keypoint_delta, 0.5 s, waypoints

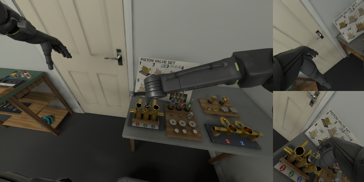R 61 382 331, 0 100 -1, 13 1 99, 17, tips 13 24 104, 20 53 106, 5 53 105, -8 35 47, -18 34 43. L -302 174 361, 0 100 0, -15 0 -99, 81, tips 13 10 103, 18 -89 104, 3 -90 105, -11 -90 102, -24 -88 86. Base. Camera 560, 0 68 73, 100 0 0

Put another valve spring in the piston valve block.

R500507501501499516497499486t501512497i499495498m500494498r500499500l501499501 L500500500501500500501500500
